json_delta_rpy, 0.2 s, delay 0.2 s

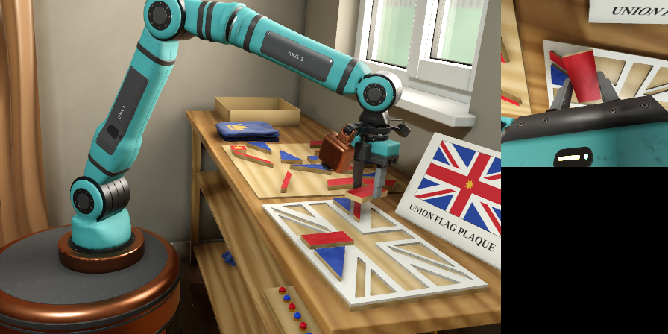R 411 -718 821, 0 0 -100, 4 -100 0, 46. Camera -480 -1409 1202, 59 75 -30, 79 -61 5

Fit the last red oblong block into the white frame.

{"arm": {"position": {"x": -14.9, "y": -31.5, "z": -5.0}, "rotation": {"roll": -0.1, "pitch": -0.4, "yaw": -6.2}, "grip": 0.32}}
